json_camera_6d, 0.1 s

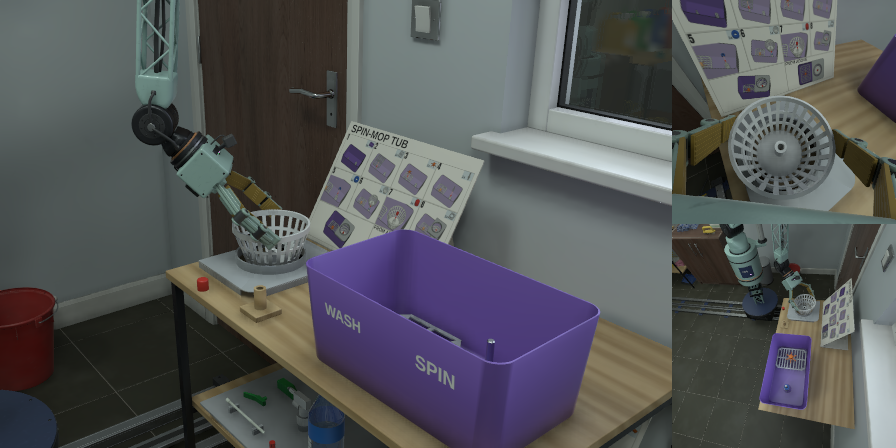R -132 8 1613, 70 65 29, 5 37 -93, 168. Base. Camera 691, 1 -93 -37
{"arm": {"position": [-0.132, 0.008, 1.613], "rotation": [0.709, -0.668, -0.226, 0.049, 0.366, -0.929], "gripper": 0.168}, "base": [0.000, 0.000, 0.000]}

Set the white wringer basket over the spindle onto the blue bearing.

{"arm": {"position": [-0.132, 0.004, 1.612], "rotation": [0.709, -0.669, -0.225, 0.049, 0.365, -0.930], "gripper": 0.158}, "base": [0.000, 0.000, 0.000]}
